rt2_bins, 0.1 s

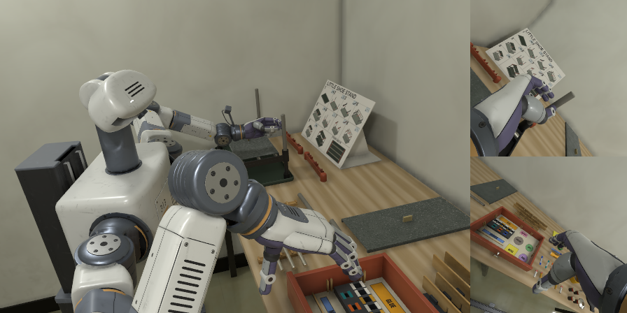R 411 -325 1184, 5 3 -100, 95 29 6, 96, tips 15 -12 123, 21 106 124, 4 106 125, -13 107 122, -28 104 102. L 411 650 1027, 87 -49 -3, -49 -87 -3, 16, tips 16 -34 122, 23 -65 125, 6 -65 124, -10 -40 65, -21 -39 58. Base. Camera 379 -746 1572, -10 90 -42, 99 5 -11

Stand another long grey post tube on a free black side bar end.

0 128 128 128 128 128 128 0 128 128 128 128 128 128 128 128 128 128 128 128 128 128 128 118 129 132 135 132 126 194 127 135 130 128 125 129 128 125 130 128 128 128 128 128 129 128 128 128
